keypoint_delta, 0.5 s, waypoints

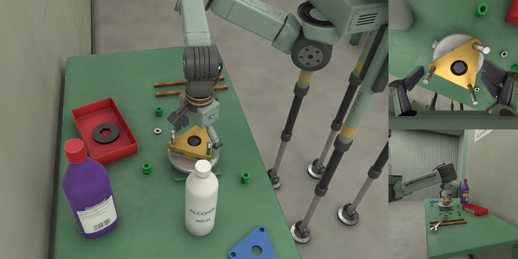R 23 722 632, 0 100 0, -65 0 76, 117. Base. Camera 816, 1 73 68, 100 -2 0

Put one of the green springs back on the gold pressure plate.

R478434496498500497503500501 B500500500
